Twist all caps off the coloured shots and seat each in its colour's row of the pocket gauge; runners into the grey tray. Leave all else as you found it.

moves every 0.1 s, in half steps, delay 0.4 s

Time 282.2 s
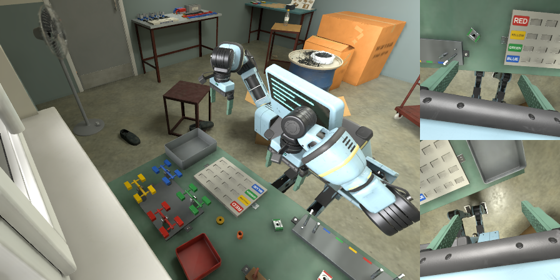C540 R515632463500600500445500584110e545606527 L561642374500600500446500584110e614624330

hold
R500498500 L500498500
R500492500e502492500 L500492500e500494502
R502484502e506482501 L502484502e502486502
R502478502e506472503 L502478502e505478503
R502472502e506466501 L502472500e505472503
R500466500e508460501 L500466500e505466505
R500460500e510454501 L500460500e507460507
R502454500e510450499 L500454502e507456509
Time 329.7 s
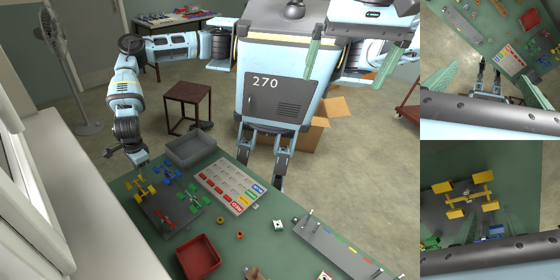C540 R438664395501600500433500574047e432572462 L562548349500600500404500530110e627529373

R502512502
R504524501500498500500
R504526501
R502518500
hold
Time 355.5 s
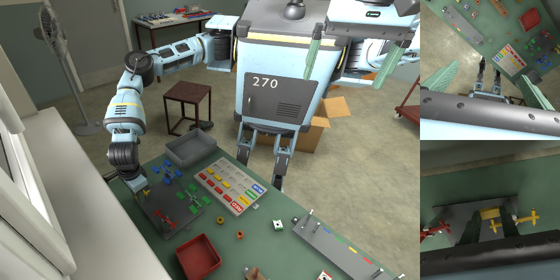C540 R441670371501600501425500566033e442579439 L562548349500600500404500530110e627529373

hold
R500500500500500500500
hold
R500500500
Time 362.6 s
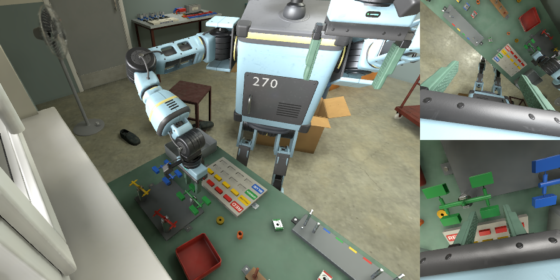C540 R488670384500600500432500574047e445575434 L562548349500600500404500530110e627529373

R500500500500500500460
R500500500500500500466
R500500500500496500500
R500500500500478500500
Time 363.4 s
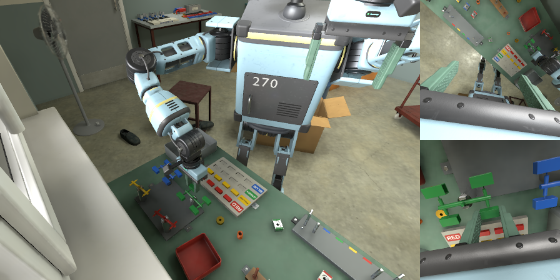C540 R488670384500600500430500571033e445575434 L562548349500600500404500530110e627529373

hold
hold
R500500500500500500500
hold
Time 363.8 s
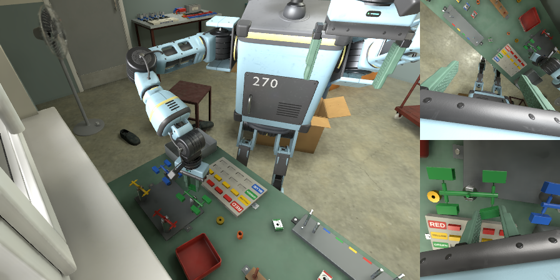C540 R488670384500600501409499541033e445574433 L562548349500600500404500530110e627529373

R502498502
R505490503500504500500
R509478509500510500500
R520468528500516500500
R529470549500520500500
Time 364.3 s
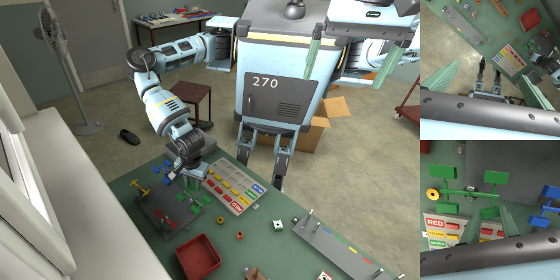C540 R488670384500600501408500539033e445574433 L562548349500600500404500530110e627529373

R538494569500524500500e488494516
R548520586500526500500e493510511
R553532594500528500500e497526506
R553534594500528500500
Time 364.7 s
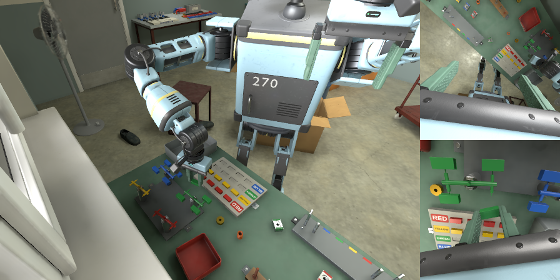C540 R491665388500600501412500547033e444572435 L562548349500600500404500530110e627529373

R552538596502524500500
R548538588500520500500
R540544569500514500500
R527550549
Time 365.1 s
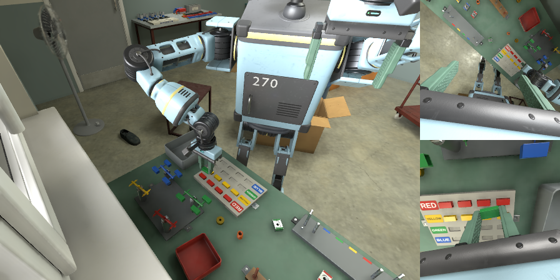C540 R501668406500600500423500564033e442574438 L562548349500600500404500530110e627529373

R513544524e507546507
R503532508e502534512
hold
R500504500
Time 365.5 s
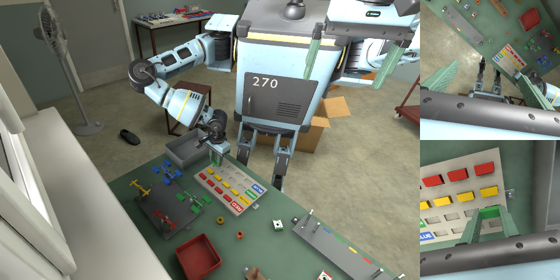C540 R511677423500600500432500573033e443585438 L562548349500600500404500530110e627529373

hold
hold
R500504500500502500500
R500506500
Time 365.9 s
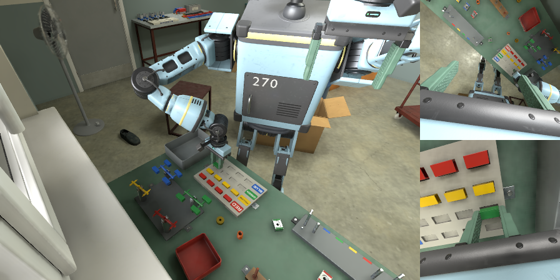C540 R512683425500600500432500573033e444593439 L562548349500600500404500530110e627529373

R500508500
R500508498
R500508500
R500508500
hold
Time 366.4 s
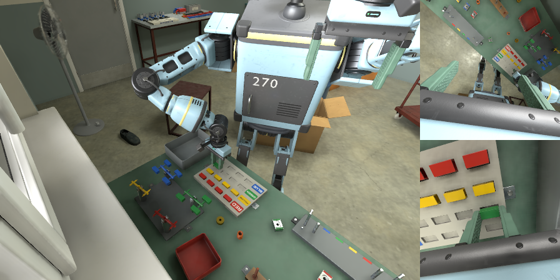C540 R512684425500600500432500574033e445593439 L562548349500600500404500530110e627529373

hold
R500502500500500500510
R500502500500500500505
hold
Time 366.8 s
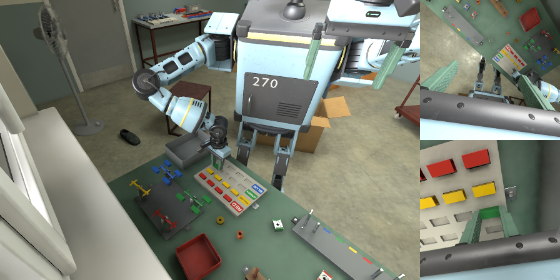C540 R512685425500600500432500574033e445594439 L562548349500600500404500530110e627529373

hold
R500496500
R497484496
R492468489
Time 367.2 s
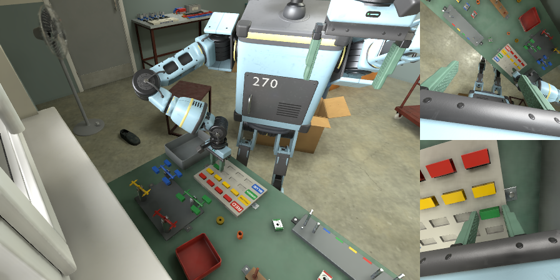C540 R512686425500600500432500574042e445594439 L562548349500600500404500530110e627529373

R477454465500498500500
R459448439500498500509e482444504
R449450424500498500500e484440504
R447454421500496500500
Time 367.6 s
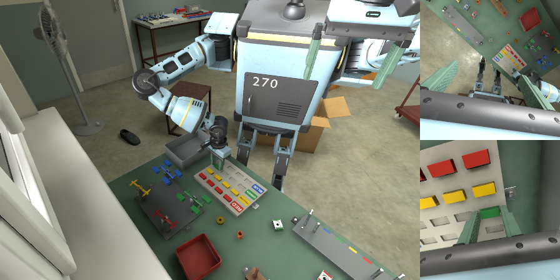C540 R512684425500600500432500574038e445594440 L562548349500600500404500530110e627529373

R448456418500494500500
R446458419
R444462417500496500500e501468494
R444470417500494500500
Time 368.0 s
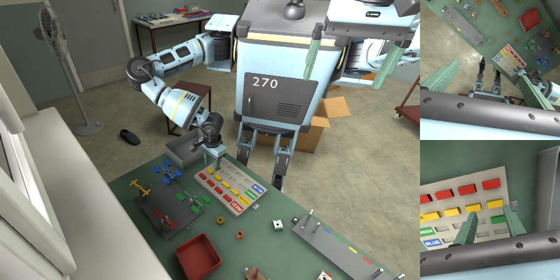C540 R504674414500600500431500573047e441583441 L562548349500600500404500530110e627529373

R444482415
R444492417500496500500
R451500426500496500500
R462506441500496500500e517502475
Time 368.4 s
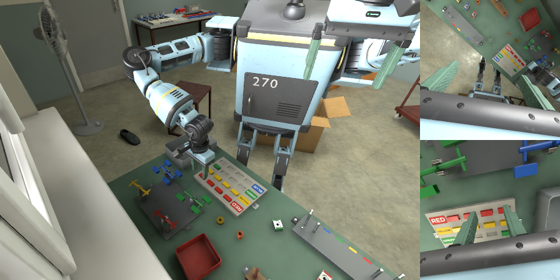C540 R492665396500600500429500570047e440575441 L562548349500600500404500530110e627529373

R477512465
R488514484
R495510497
hold
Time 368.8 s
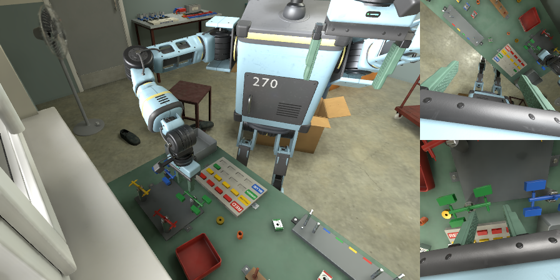C540 R481663378500600501426500568047e443575437 L562548349500600500404500530110e627529373

R500500500
hold
R500502500
R500512500
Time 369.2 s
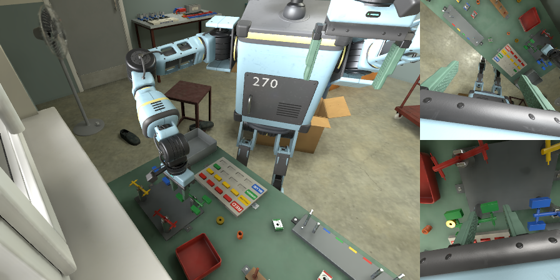C540 R477665373501600501426500567047e445576434 L562548349500600500404500530110e627529373

R500524498
R500524498
R500516500
R500508500
hold
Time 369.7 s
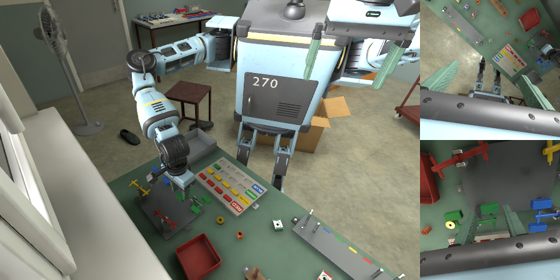C540 R477667373500600501426500567047e445576434 L562548349500600500404500530110e627529373

hold
R500500500500500500460
R500500500500500500460
R500500500500500500460
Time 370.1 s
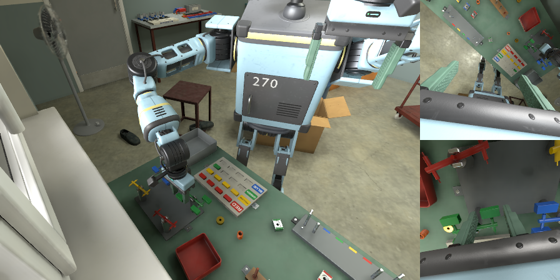C540 R477670373500600501426500567047e446579433 L562548349500600500404500530110e627529373

R500500500500500500466
R500500500500504500500
R500500500500522500500
R500500500498544500500
R499500496498556500500
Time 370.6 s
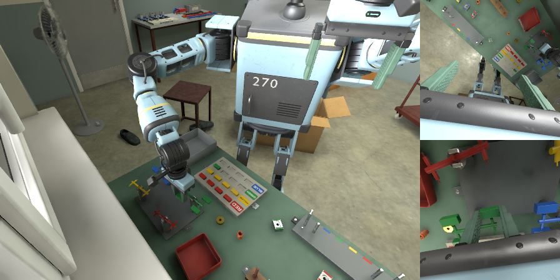C540 R477670373500600501426500567033e446579433 L562548349500600500404500530110e627529373

R499500496500554500500e502496498
R502500500500532500500
hold
R500500502500502500500
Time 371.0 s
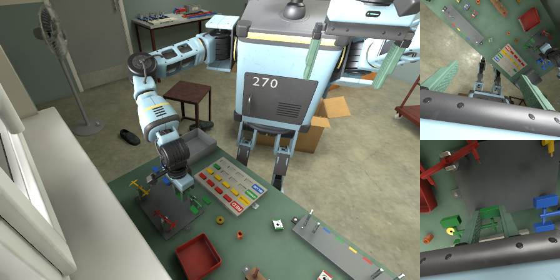C540 R477670373500600501437500578033e445579433 L562548350500600500404500530110e627529373

hold
R498500498
R495492495500498500500
R497480494500496500500
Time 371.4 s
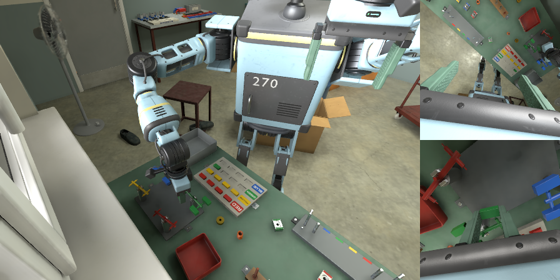C540 R478670373500600500459500591033e446578433 L562548349500600500404500530110e627529373

R509468509500492500500
R526464527500488500500
R547474548500486500500
R565490564500486500500
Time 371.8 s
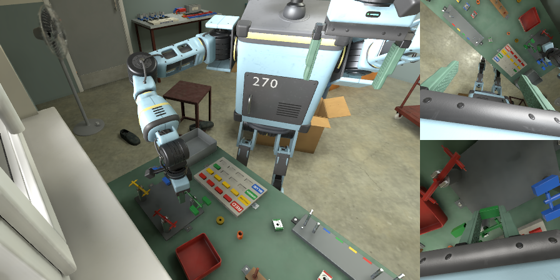C540 R477669372500600500459500591033e446578433 L562548349500600500404500530110e627529373

R575506573500484500500e497496505
R573512573502484500500e501500496
R572520571502484500500e507510491
R570528569502486500500e510520486
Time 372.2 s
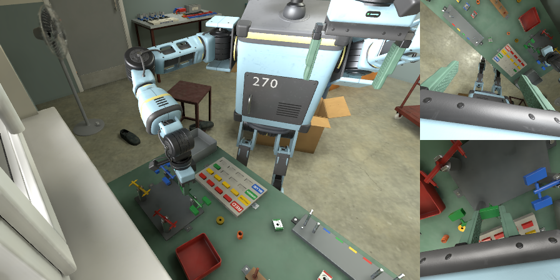C540 R482663378500600500452500588033e443575436 L562548349500600500404500530110e627529373

R570532569500486500500e516524482
R568536571500486500500e519532477
R568534567500490500500e525538474
R563538562500494500500e529544474
